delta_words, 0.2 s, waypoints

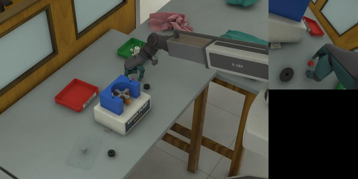R -30 1319 1525, 0 100 0, -100 0 -4, 23, tips 15 18 122, 15 77 123, 7 33 82, -8 31 76, -18 31 67. Base. Camera 1337, -1 67 74, 100 2 0

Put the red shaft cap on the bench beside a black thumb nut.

R left 2 up 30 near 3 tipaway 0 close 13t501514498i501490500m499502503r500500501l500501502 B500500500
